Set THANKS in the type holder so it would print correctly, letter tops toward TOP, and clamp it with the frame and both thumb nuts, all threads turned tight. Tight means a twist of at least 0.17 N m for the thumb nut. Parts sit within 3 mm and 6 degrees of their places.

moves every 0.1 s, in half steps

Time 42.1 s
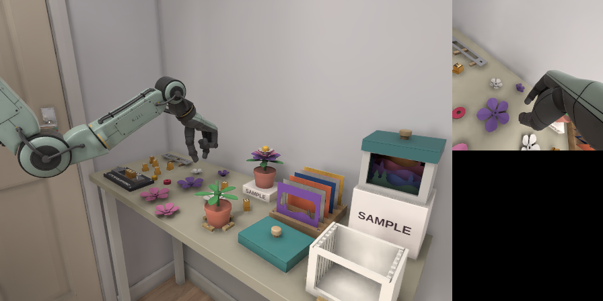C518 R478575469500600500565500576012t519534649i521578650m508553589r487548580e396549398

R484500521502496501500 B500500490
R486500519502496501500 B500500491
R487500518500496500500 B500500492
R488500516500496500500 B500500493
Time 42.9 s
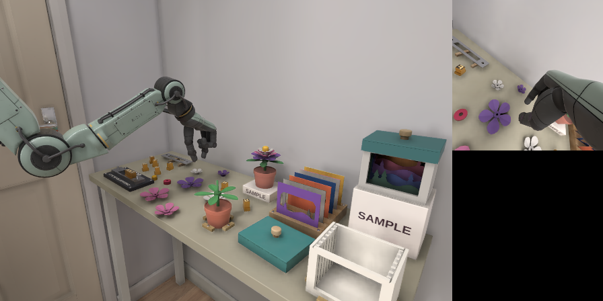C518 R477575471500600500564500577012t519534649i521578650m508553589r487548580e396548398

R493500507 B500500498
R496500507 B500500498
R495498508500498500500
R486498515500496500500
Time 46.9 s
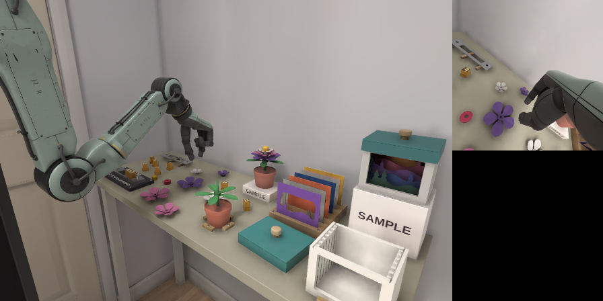C518 R474575473500600500563500578012t519534649i521578650m508553589r487548580e412559388

R483502497 B509500500
R485500498 B508500500
R485498498 B507500500
R488500497 B505500500
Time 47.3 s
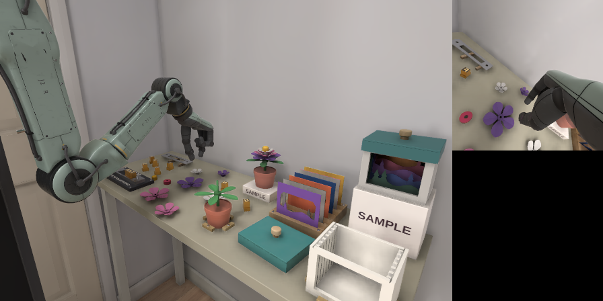C518 R474575473500600500563500578012t519534649i521578650m508553589r487548580e413559387

R492500497 B504500500
R494500498 B504500500
R496500500
R497500501
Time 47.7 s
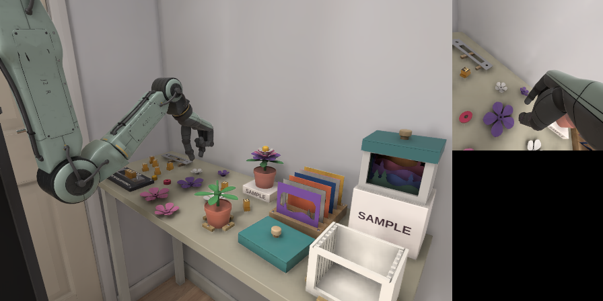C518 R474575473500600500563500578012t519534649i521578650m508553589r487548580e414559386

hold
hold
hold
hold
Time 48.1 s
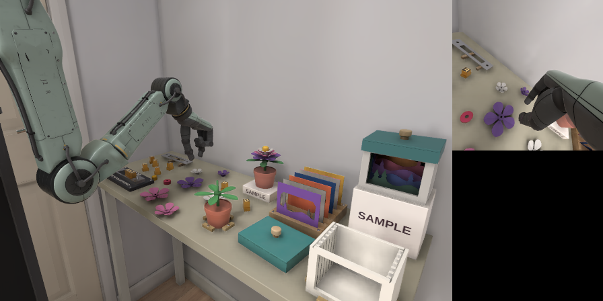C518 R474575473500600500563500578012t519534649i521578650m508553589r487548580e414559386

R520508491
R541516481
R559524471500498500500
R573530463
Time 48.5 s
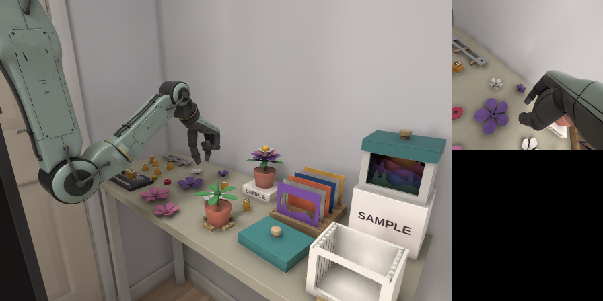C518 R482578470500600500562500579012t519534649i521578650m508553589r487548580e415559386

R578534462
R575534464
R555530473
R534526484499498497500
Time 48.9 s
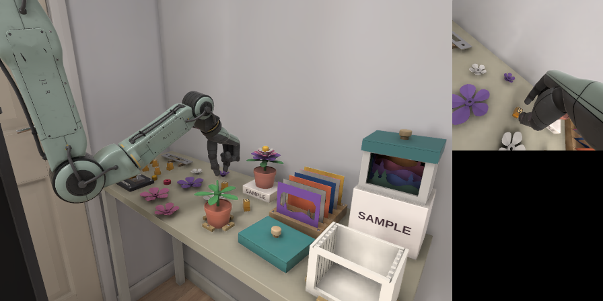C518 R497586462499600500562500579012t519534649i521578650m508553589r487548580e419559387

R514516492
hold
hold
hold
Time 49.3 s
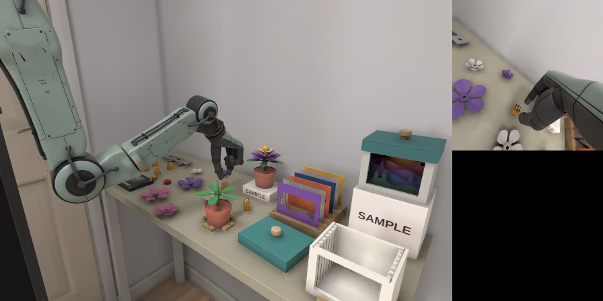C518 R499588461500600500561500579012t519534649i521578650m508553589r487548580e419559387

hold
R497518508500504500500
R497536517502506501500
R496542514
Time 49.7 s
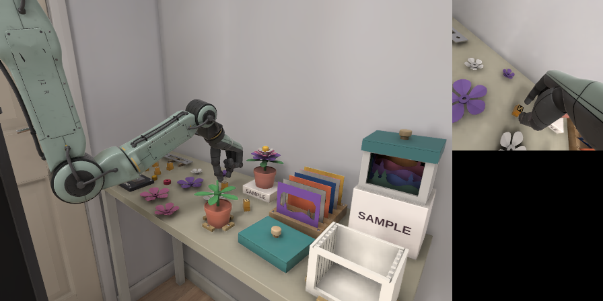C518 R499592463500600500563500578012t519534649i521578650m508553589r487548580e418559387

R498540506t500502500i500498500
R499526502t500505500i500494500
R500510500t500505500
Rt500505500i501494500
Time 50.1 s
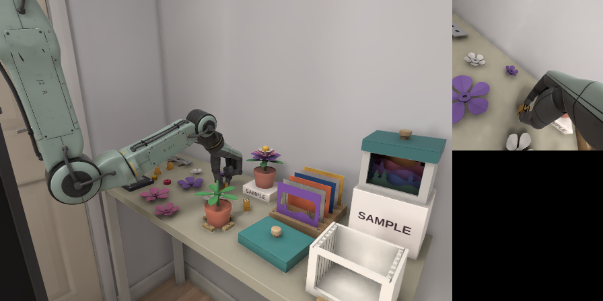C518 R498598464500600500563500578006t519538649i521574651m508553589r487548580e417559386

Rt500500499i500498500
Rt501505498i501493498m500500499r500500499
Rt501511497i502488496m500500496r500500496
R500496500t502516496i503485495
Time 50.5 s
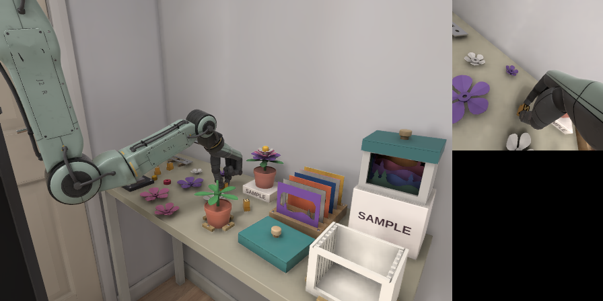C518 R498598464500600500563500578004t519538648i521571650m508553588r487549578e417559386

R499474502m500500496r500500496
R493446503t501516496i502485495m500500496r500500497
R471428508500502500500m500500496r500500497
R445424515m500500496r500500497
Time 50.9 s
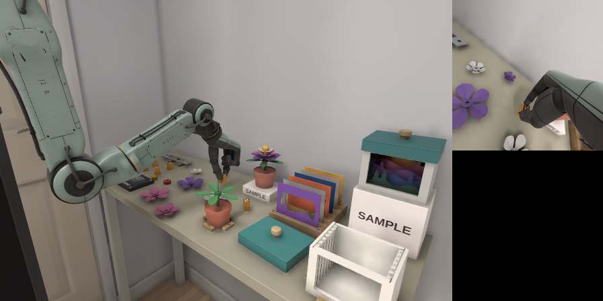C518 R496588465500600501563499577003t519540649i521571650m508553583r487549574e417559386

R419442524497502501500t502515495m500500496r500501497
R399466529497504501500
R392486529500504500500m500500497r500501497
R395496528502504501500m500501497r500501497
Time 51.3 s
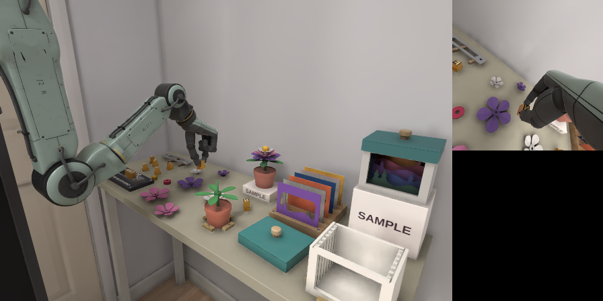C518 R475579470501600500566499576003t519540648i521571650m508553579r487550571e412559383

R396500529501504503500
R398500528
R400502527499502502500m500500499r500502499
R402502528499504502500
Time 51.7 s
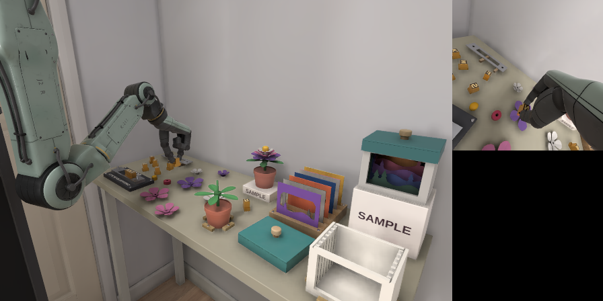C518 R452579477501600500568500574004t519540648i521571650m508554576r487551568e410559378

R404500529
R402500528501502503500
R399500529501504503500
R398500530
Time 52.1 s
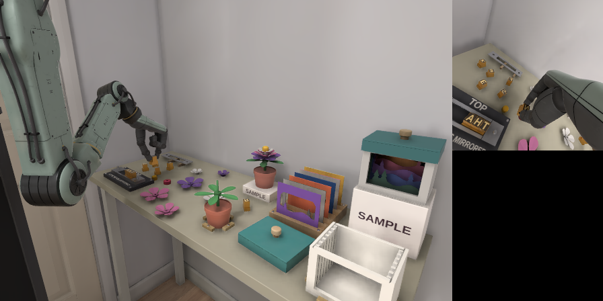C518 R430579483501600500570500571003t519540648i521571650m508554576r487552567e411559381

R396502529499502502500
R396508529499504502500
R403516526
R429524519501502503500
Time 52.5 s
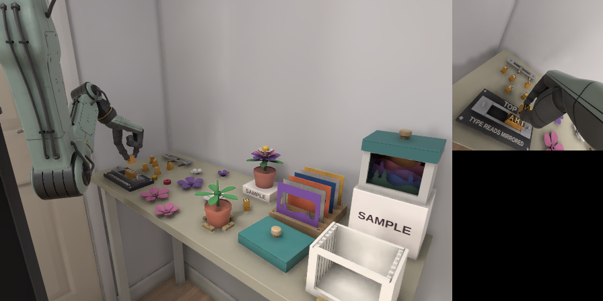C518 R407581489501600500572500570003t519540648i521571650m508554576r487552567e409559389

R458528514
R484518507
hold
R501500498
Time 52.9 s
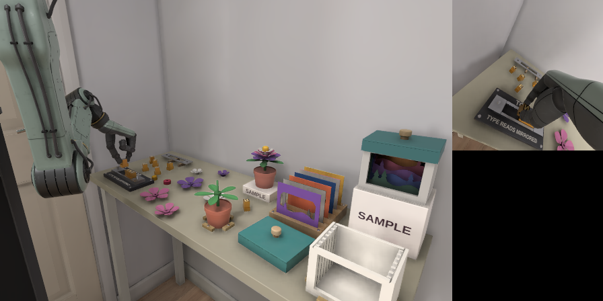C518 R402585491500600500572500569003t519540648i521571650m508554576r487552567e408559390

hold
hold
hold
R500506500500504500500
R499514502500506500500
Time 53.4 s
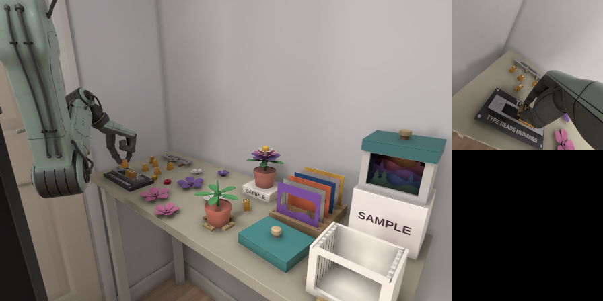C518 R402585491500600500573500568003t519540648i521571650m508554576r487552567e408559390

R499520502500504500500
R500520500t503514496
R502520497
R504518498
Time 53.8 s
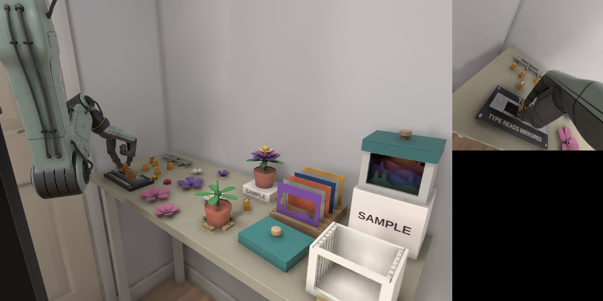C518 R402590491500600500574500567004t520540648i521571650m508554576r487552567e408559389

R503516499
R501514498
R501512498
R501510498
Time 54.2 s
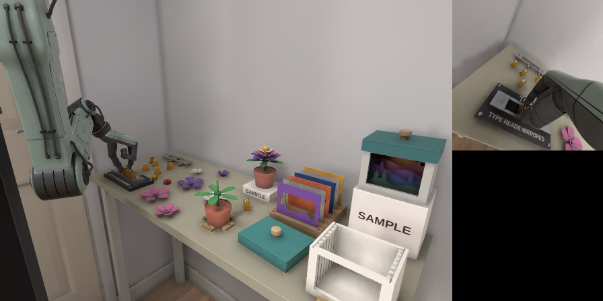C518 R402593491500600500574500567004t520540648i521571650m508554576r487552567e409559388

R501506498
hold
hold
hold
R498500499t501507498i501492498
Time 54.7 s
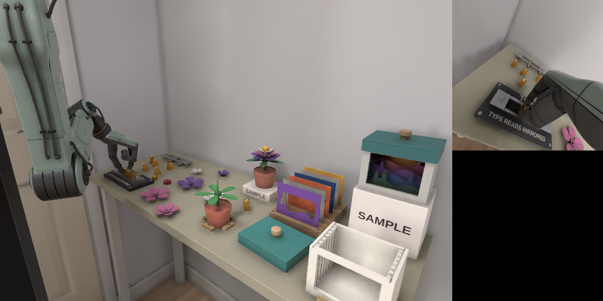C518 R403594491500600500574500567004t520540648i521571650m508554576r487552567e409559388

Rt500501500i500499500
Rt500499500i500501500
R500498500
R500496500t500499500i500500499
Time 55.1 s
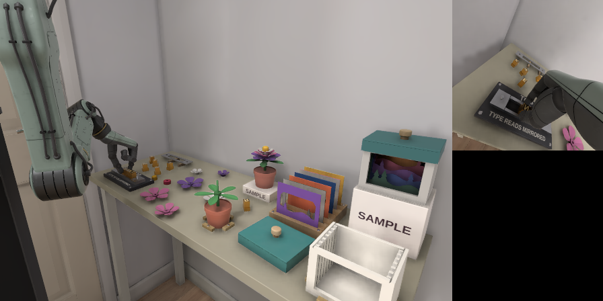C518 R402594490500600500574500567006t519538649i521574651m508554576r487552567e409559388

R500492500t500499500i500501500
R501472503498496499500t500495500i499505500m500500501r500500501
R502454508499486497500i499505500m500500502r500498505
R505464522498464496500t500497500m500499508r500499506
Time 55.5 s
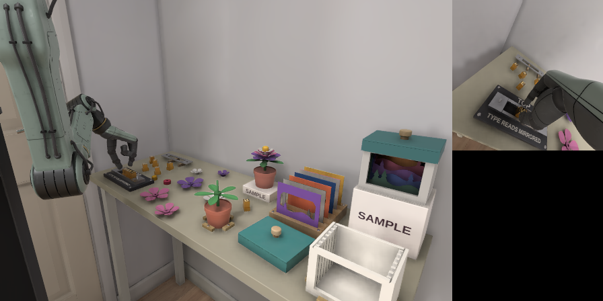C518 R403588491501600500571500571012t519534649i520577650m508554577r487552569e408559389

R508482533494444494500i500501500m500499506r500499506
R510492537495436492500t500501500m499499509r500499506
R510496537498436492500m499500506r500498505
R508498536498436492500m500500506r500498504
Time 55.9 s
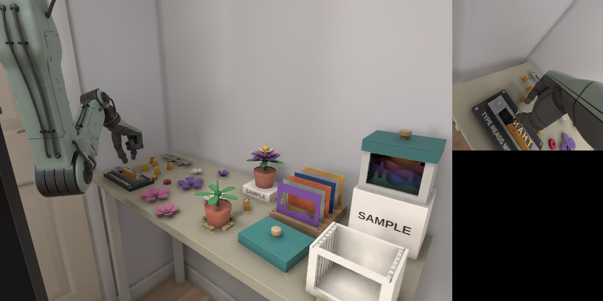C518 R405586499507600498532500595012t519534649i521579651m508552586r487550577e409559391

R508500536498436492500
R509500534501438491500m500500502r500500502
R509500534503438492500r500500501
R510502532503436492500
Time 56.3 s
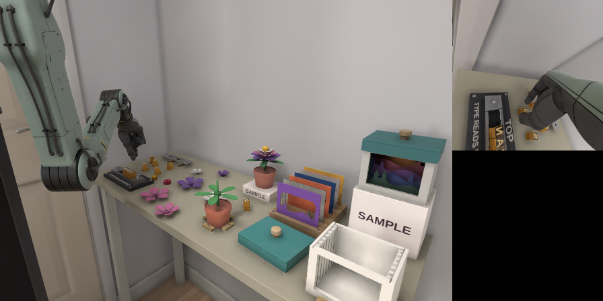C518 R407585507514599502484500599012t519534649i521578651m508552589r487549580e410558396

R510500532503438492500
R510500532504438493500
R509500534506436494500
R512500534507436493500
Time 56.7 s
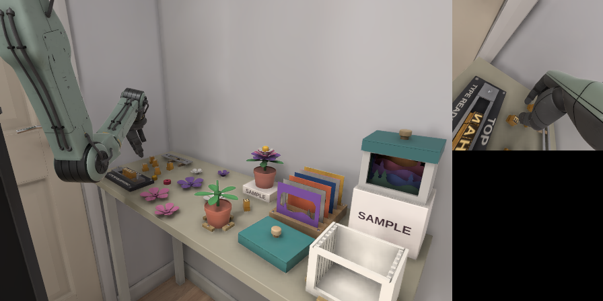C518 R409586515516598513439500579012t519534649i521578651m508552590r487549580e413556406

R514500535507434493500
R514500535508432495500
R514500537509430496500
R516502538509428496500
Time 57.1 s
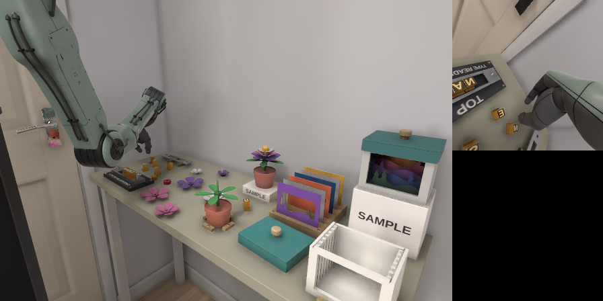C518 R412586523510596527407499538012t519534649i521578651m508552590r487549580e419551420

R516500538509428496500
R514500537510432499500
R513500532509440501500
R514502530507448500500
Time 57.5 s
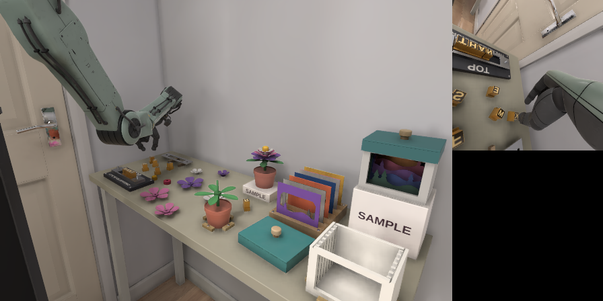C518 R414586532495593535401499487012t519534649i521578651m508552590r487549580e426541438

R513504527507452500500
R509506523506458502500
R509510520503464502500
R506508513502476501500
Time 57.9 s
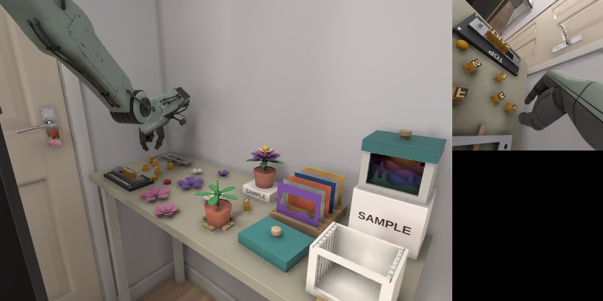C518 R416587537481592536411499455012t519534649i521578651m508552590r487549580e430528452

hold
hold
hold
hold
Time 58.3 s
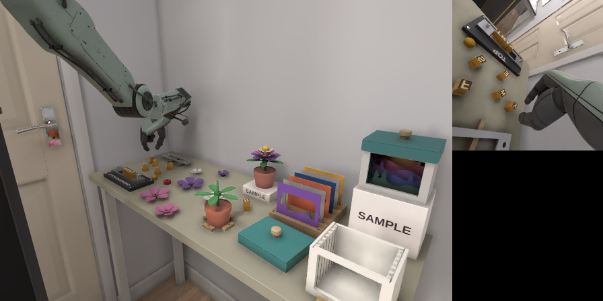C518 R416588538480591535413500451012t519534649i521578651m508552590r487549580e430526454

hold
R496520491
R493538481500498500500
R493544484
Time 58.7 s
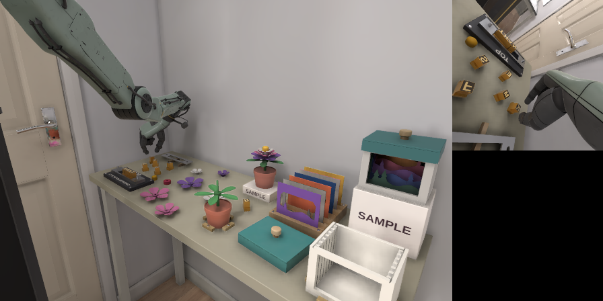C518 R415592536480592535413499451012t519534649i521578651m508552590r487549580e430528453

R497538493t500502500i500497500
R501526498t500505500i501493500
R502512501t500505500
R500502500t500505500i501493500
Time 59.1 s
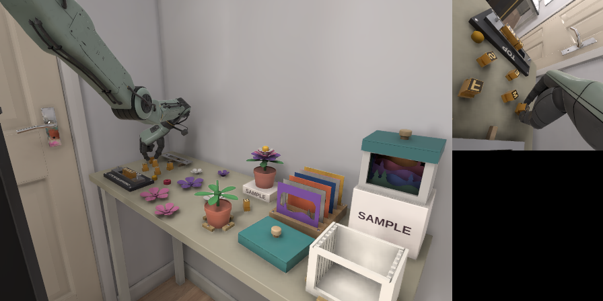C518 R415598535480591535413500451006t519538649i521573651m508552590r487549580e430527453

Rt500500499i500497499
Rt501506498i501492497m500500499r500500499
Rt501512496i502488495m500499496r500500496
R500494500t502517495i503486495
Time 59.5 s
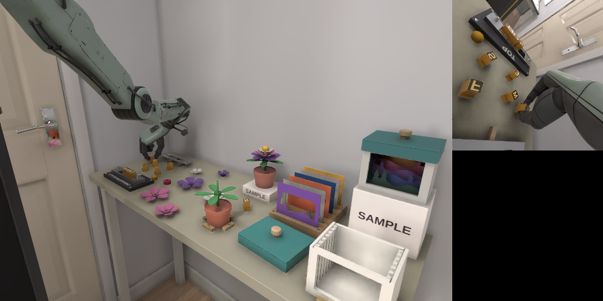C518 R415598535480592535413500451004t519538648i522570650m508552588r487549578e430528453

R501470498i502487496m500500496r500500496
R500448496500506500500m500500496r500500497
R499452490500518500500m500500496r500500497
R500466481500528500500t502514496i502485495m500500496r500500497
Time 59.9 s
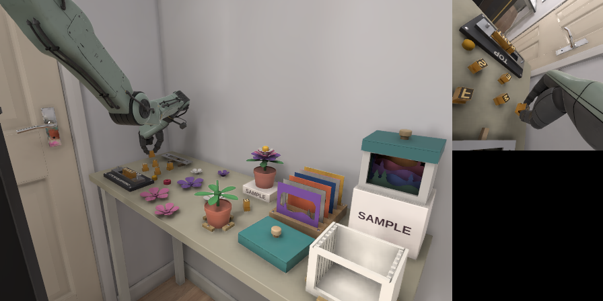C518 R415590534482592536410500457003t519540648i522571650m508552583r487549574e429532448

R501472477500532500500m500500496r500501497
R499474478500532500500
R501478477500536500500m500500496r500501497
R501488472500546500500
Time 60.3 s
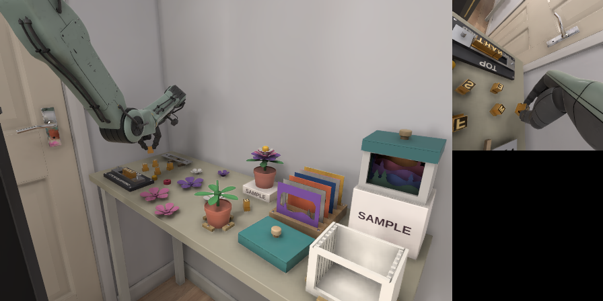C518 R416584529493592539402500481003t519539648i521571650m508552579r487550570e426542436

R500494467502554501500
R500496462502560501500m500502498r500501498
R498498458500568500500
R496500457500574500500
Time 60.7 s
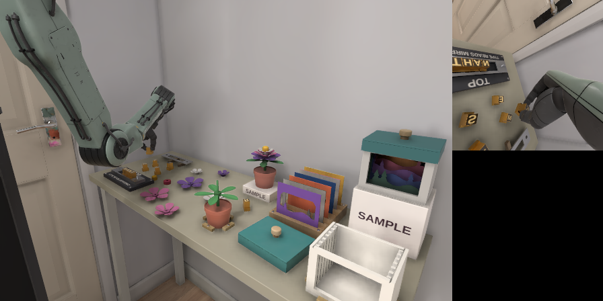C518 R417583521511592538404500528004t519539648i521571650m508554576r487551568e420553416

R493500462500572500500
R491500466500566500500
R489500469501564498500
R487502473501562498500
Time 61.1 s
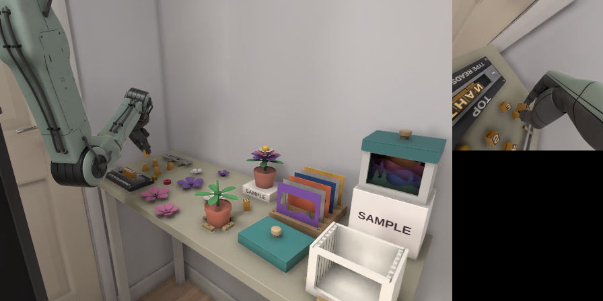C518 R416583513529592527432500573004t519539648i521571650m508554575r487551567e413558398

R484500476500558500500
R484500476500556500500
R481500478500556500500
R478500479500556500500
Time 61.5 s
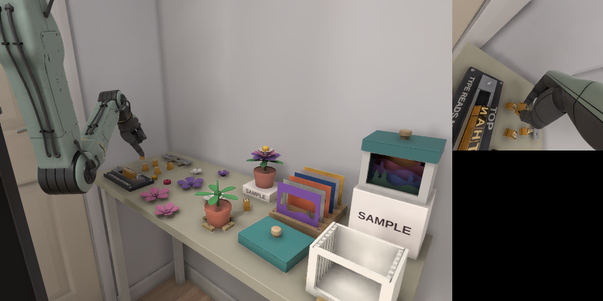C518 R412583507538592512470500595004t519539648i521571650m508554575r487551567e410559392

R478500482501556498500
R476500482501560498500
R472500480500564500500
R469500478500568500500
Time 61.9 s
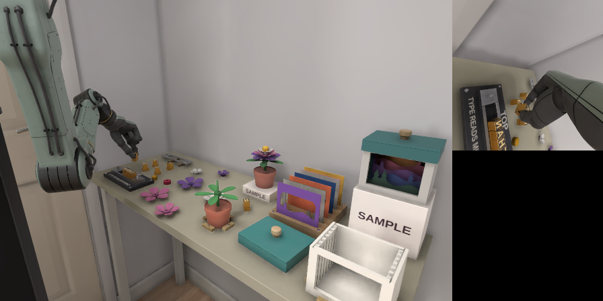C518 R407583502540592495515499599004t519539648i521571650m508554575r487551567e406558396

R466502479498574499500
R464504478497576501500
R470506481497564501500
R481510486497546501500
